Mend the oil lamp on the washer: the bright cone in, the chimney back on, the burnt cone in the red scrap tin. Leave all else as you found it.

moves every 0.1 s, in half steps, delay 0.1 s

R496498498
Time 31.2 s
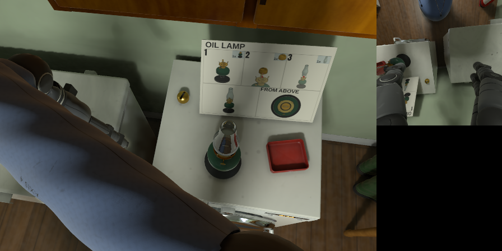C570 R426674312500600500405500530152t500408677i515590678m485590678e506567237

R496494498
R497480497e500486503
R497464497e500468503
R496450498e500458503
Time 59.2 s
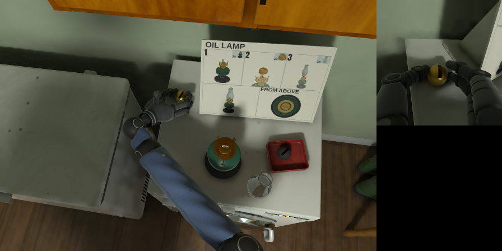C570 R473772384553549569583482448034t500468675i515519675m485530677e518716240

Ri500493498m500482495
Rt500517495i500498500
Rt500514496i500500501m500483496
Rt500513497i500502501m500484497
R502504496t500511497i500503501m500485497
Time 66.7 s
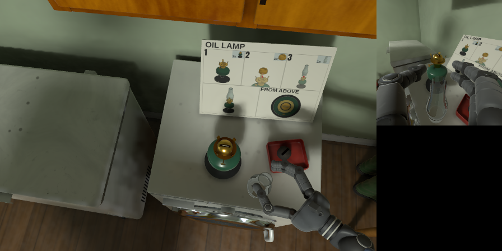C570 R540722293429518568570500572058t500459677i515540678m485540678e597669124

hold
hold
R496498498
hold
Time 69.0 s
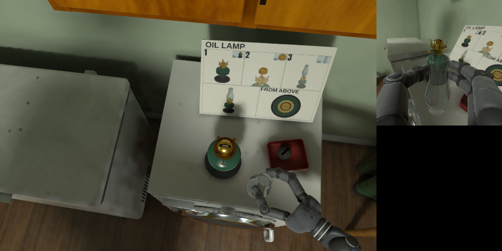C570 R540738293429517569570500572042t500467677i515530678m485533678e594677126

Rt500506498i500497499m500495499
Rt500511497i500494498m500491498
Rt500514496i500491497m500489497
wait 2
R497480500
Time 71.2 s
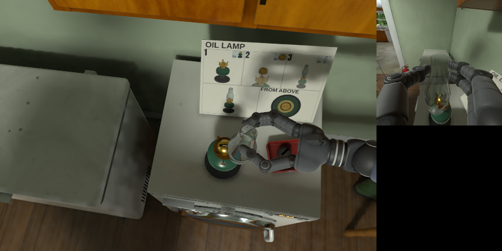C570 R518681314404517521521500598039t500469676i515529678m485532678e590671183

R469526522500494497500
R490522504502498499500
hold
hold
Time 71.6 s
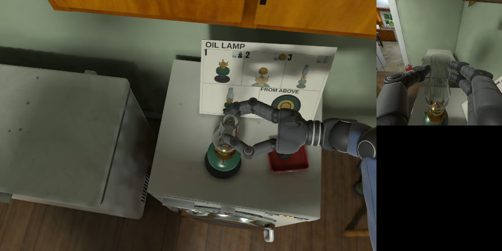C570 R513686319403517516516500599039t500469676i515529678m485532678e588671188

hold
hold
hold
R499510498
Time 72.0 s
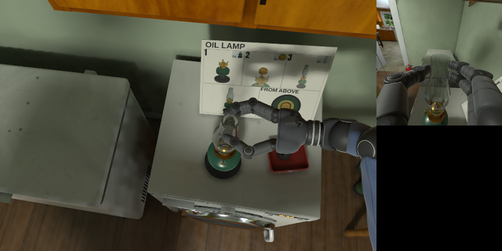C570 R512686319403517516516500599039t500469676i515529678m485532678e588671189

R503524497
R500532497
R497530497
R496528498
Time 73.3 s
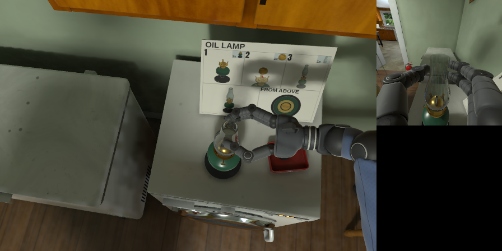C570 R513696319403517516516500599044t500466677i515531678m485533678e587674189

Rt500495500i500506500m500505500
Rt500496500m500502500
Rm500501500
hold
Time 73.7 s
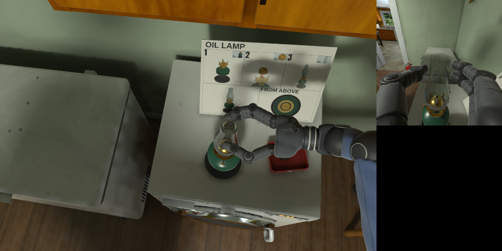C570 R513696319403517516516500599053t500462677i515536678m485537678e587674189

hold
R507496496t500492500i500509500m500508500e504484502
R525494492t500490500i500510500m500510500
R542490490t500492500m500508500
R552486489
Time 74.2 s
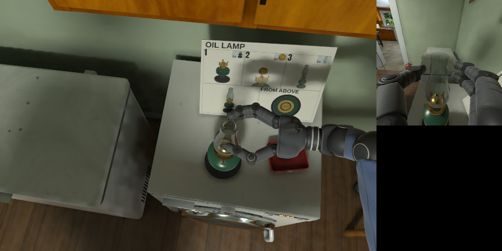C570 R517695318403517516516500599068t500454677i515544678m485544678e589670188

R560482487
R566476485
R571468483
R572462485
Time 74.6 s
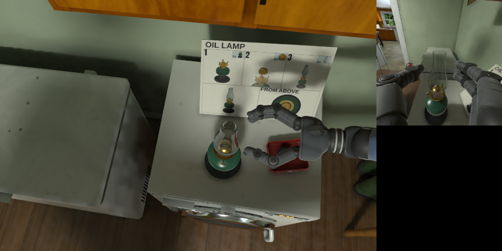C570 R532692316403517516517500599071t500452677i515546678m485546678e591662188

R563464487e503418524
R546472489e500424518
R526482490e500442516
Re498468513
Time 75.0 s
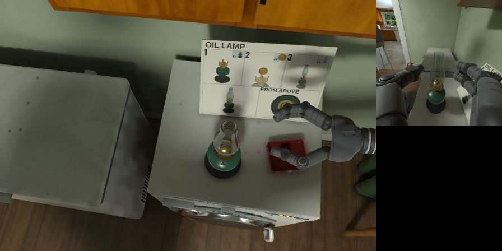C570 R545686314403517516517500599071t500452677i515546678m485546678e592649189

R496496498
hold
hold
hold
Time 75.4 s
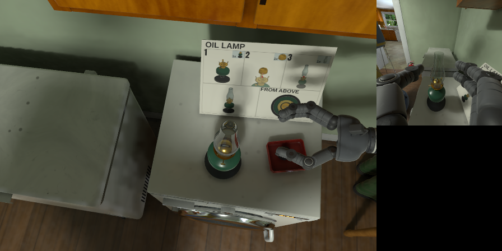C570 R546686314403518516516500599071t500452677i515546678m485546678e592648189

hold
hold
hold
hold
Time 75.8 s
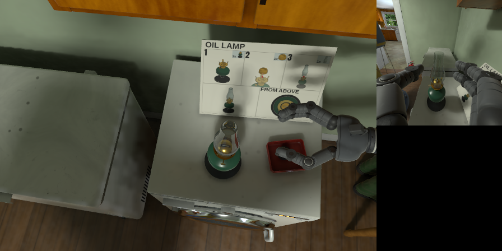C570 R546686314403518516516500599071t500452677i515546678m485546678e592648189

hold
hold
hold
hold
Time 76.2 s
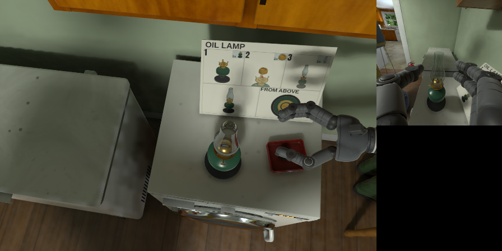C570 R546686314403518516516500599071t500452677i515546678m485546678e592648189

done
